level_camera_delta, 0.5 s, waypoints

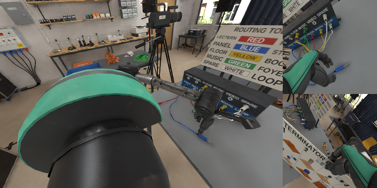R 623 107 -200, -6 100 -2, 41 4 91, 0, tips 16 40 125, 22 52 126, 6 51 123, -13 48 121, -27 49 108. L 241 420 231, -12 98 -16, -71 -20 -67, 28, tips 15 -26 124, 23 -69 126, 6 -68 125, -10 -40 66, -21 -39 59. Base. Head 69 37. Camera 479, -6 63 77, 100 9 0

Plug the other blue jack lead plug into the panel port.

R500499500500500500500t500533483i497475487m499492495r501496498 L506530491515499484487t500489498i500505499m500506499r499500498l500500499 B500500500 E500500
